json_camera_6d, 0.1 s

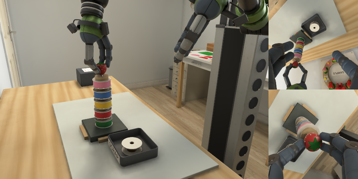R -102 -72 659, 10 81 57, 36 -57 74, 27, tips 0 -24 145, 12 20 146, -12 19 146. L 109 -86 498, -42 80 42, -28 33 -90, 76, tips 0 47 145, 12 -46 147, -12 -46 147. Base. Camera 388, 0 -94 -34
{"right": {"position": [-0.102, -0.072, 0.659], "rotation": [-0.928, -0.128, 0.350, 0.357, -0.568, 0.742], "gripper": 0.027, "thumb": [0.000, -0.024, 0.145], "index": [0.012, 0.020, 0.146], "middle": [-0.012, 0.019, 0.146]}, "left": {"position": [0.109, -0.086, 0.498], "rotation": [0.863, 0.498, -0.085, -0.279, 0.329, -0.902], "gripper": 0.076, "thumb": [0.000, 0.047, 0.145], "index": [0.012, -0.046, 0.147], "middle": [-0.012, -0.046, 0.147]}, "base": [0.000, 0.000, 0.000]}

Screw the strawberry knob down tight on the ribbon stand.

{"right": {"position": [-0.102, -0.073, 0.659], "rotation": [-0.987, -0.055, 0.153, 0.156, -0.589, 0.793], "gripper": 0.025, "thumb": [0.000, -0.025, 0.145], "index": [0.012, 0.021, 0.146], "middle": [-0.012, 0.020, 0.146]}, "left": {"position": [0.109, -0.086, 0.498], "rotation": [0.863, 0.498, -0.085, -0.279, 0.328, -0.903], "gripper": 0.076, "thumb": [0.000, 0.047, 0.145], "index": [0.012, -0.046, 0.147], "middle": [-0.012, -0.046, 0.147]}, "base": [0.000, 0.000, 0.000]}
